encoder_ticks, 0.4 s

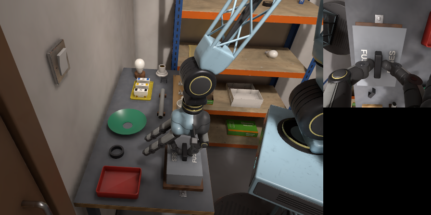R joints -17 8 12 144 -4 27 8, 385 172 97, 1 0 -100, 92 40 1, 13, tips 0 -18 176, 30 125 157, 0 19 178, -30 125 157. Torso joints 485. Camera 244 669 676, 33 -71 -62, -89 -45 3
1860,2144,2184,3690,2003,2354,2142,13,0,-18,176,30,125,157,0,19,178,-30,125,157,485

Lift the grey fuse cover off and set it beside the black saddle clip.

1866,2108,2189,3680,2022,2398,2125,0,0,15,158,30,114,166,0,-31,147,-30,114,166,485
